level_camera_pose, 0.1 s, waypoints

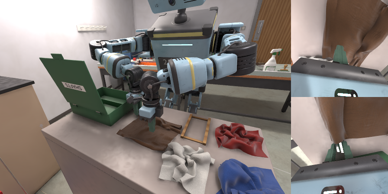R -59 389 623, 2 100 -1, -54 1 -84, 24. L 10 369 449, 1 100 0, 48 0 88, 0. Base. Camera 420, -2 44 90, 100 5 0
R485597406502600499446501416024 L503592362501600500548500588000 B500500500

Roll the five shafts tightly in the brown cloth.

R485598406502600499446500416014 L502592362500600500549500587000 B500501500
